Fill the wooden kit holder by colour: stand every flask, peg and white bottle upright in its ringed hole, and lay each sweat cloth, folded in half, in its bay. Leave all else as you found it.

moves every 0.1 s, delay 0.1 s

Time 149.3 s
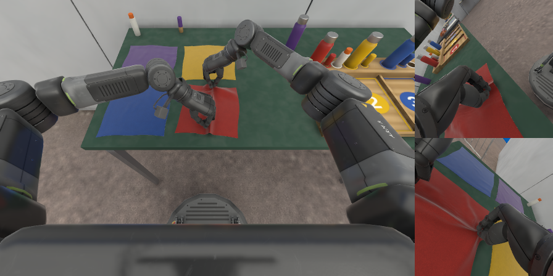C562 R503620377496600501401496512000t517538624i524547625m506543623r490543556l478542551e569570311 L495620328504600500401504512000t516459622i524449626m505455623r490456554l478457549e399567303 E500557

Lt499504500i500498500m500496501r500501502l500501501
L501499499t499515502i502484503m501483503r500500502l500500502
L502499499t500529502i502470502m501472502r500503504l501501506
L503499499t500532501i502464500m501464500r500501507
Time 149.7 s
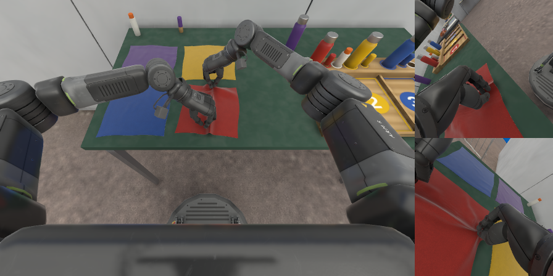C562 R503620377496600501401496512000t517538624i524547625m506543623r490543556l478542551e569570311 L495620328504600499401504512005t515466623i524446626m505446626r490458558l478459553e399567303 E500557

L503499499500499500500i499475498
L504499499t500511499i498486497l500500502
L505498499500499500500t500503500r500500502l500501501
L505498499i499499499e504496503
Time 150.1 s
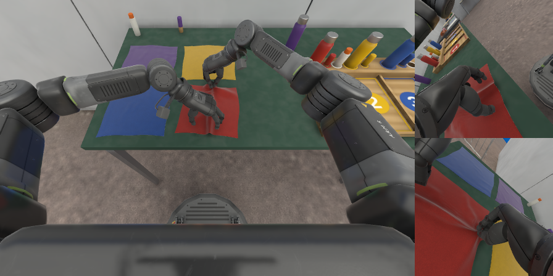C562 R503620377496600501401496512000t517538624i524547625m506543623r490543556l478542551e569570311 L497620328504600499401504511071t515497624i525411626m506411626r490459565l479460559e400567304 E500557

L505499499500499500500
L505499499
L505499499500499500500
L504498499
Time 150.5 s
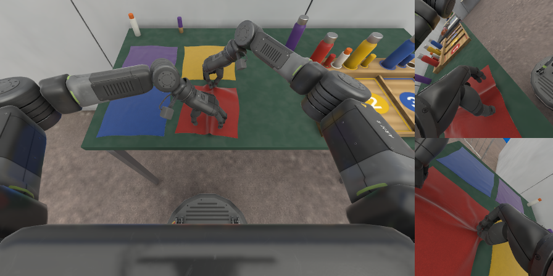C562 R503621377496600501401496512000t517538624i524547625m506543623r490543556l478542551e569570311 L499620328504600499401504510072t515497624i524410625m506410626r490460566l479461560e402566305 E500557

L504499499501499500500
L505499499
L505499499500499500500
L505498500
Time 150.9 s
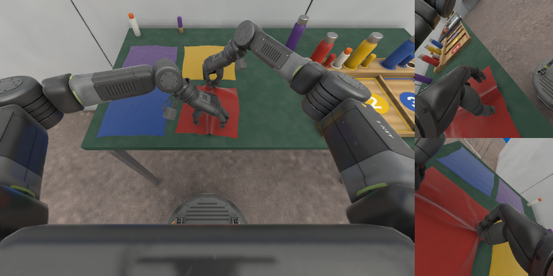C562 R503621377496600501401496512000t517538624i524547625m506543623r490543556l478542551e569570311 L500620328504600500400504509072t515497624i524410625m506410626r490460566l479461560e403566305 E500557

L505499500500499500500
L504500499
L503502499500499500500
L502503499
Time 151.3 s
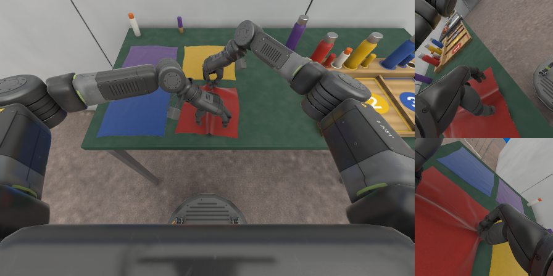C562 R503621377496600501401496512000t517538624i524547625m506543623r490543556l478542551e569570311 L502620328504600500400504507072t515497624i524410625m506410626r490460566l479461560e404566306 E500557

L501503499
L500503499
L500502499
L500501499
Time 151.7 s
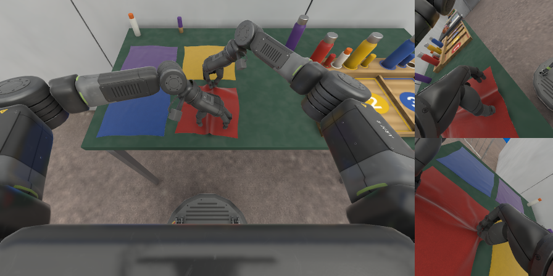C562 R503621377496600501401496512000t517538624i524547625m506543623r490543556l478542551e569570311 L503622328504600500400504507072t515497624i524410625m506410626r490460566l479461560e405567306 E500557

hold
hold
hold
L500500499
L500502499
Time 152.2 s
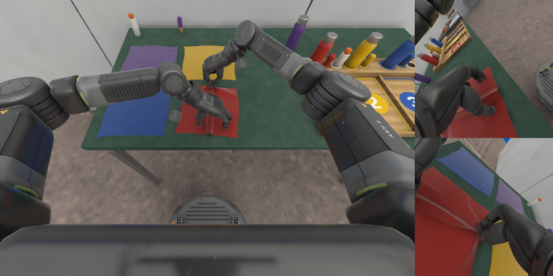C562 R503621377496600501401496512000t517538624i524547625m506543623r490543556l478542551e569570311 L503622328504600500400504507072t515497624i524410625m506410626r490460566l479461560e405568306 E500557

L500504499
L500506499
L500506499
L500506499
